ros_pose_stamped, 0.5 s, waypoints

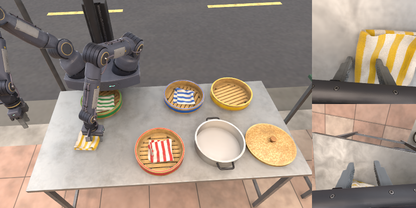R 439 -358 942, 14 1 -99, -96 -23 -14, 40. L 452 -43 754, -1 -5 -100, -12 -99 5, 48. Base. Camera 1112 280 1796, -65 3 -76, 7 100 -2
right_pose: {position: {x: 0.4395, y: -0.3577, z: 0.9420}, orientation: {x: -0.784, y: 0.617, z: -0.051, w: 0.046}}
right_gripper: {position: 0.0400}
left_pose: {position: {x: 0.4516, y: -0.0434, z: 0.7538}, orientation: {x: 0.998, y: -0.063, z: -0.001, w: 0.027}}
left_gripper: {position: 0.0479}
base: {forward: 0.0000, left: 0.0000, turn_left: 0.000}

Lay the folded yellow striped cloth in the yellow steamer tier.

right_pose: {position: {x: 0.4396, y: -0.3578, z: 0.9421}, orientation: {x: -0.784, y: 0.617, z: -0.051, w: 0.046}}
left_pose: {position: {x: 0.4509, y: -0.0486, z: 0.7523}, orientation: {x: 0.997, y: -0.063, z: -0.003, w: 0.034}}
left_gripper: {position: 0.0379}
base: {forward: 0.0001, left: 0.0000, turn_left: 0.000}
